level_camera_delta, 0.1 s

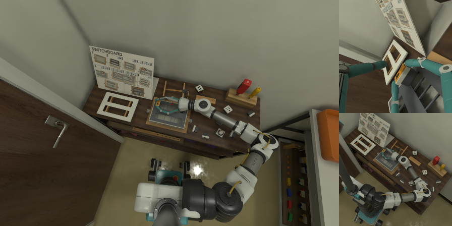R -76 845 401, -93 28 23, 27 96 -7, 45, tips 0 -27 200, 26 14 200, -26 14 200. Base. Camera 953, 0 93 36, 100 0 0

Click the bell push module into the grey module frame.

R500505499500500500485t500500500i481497496m519497496 B500500500
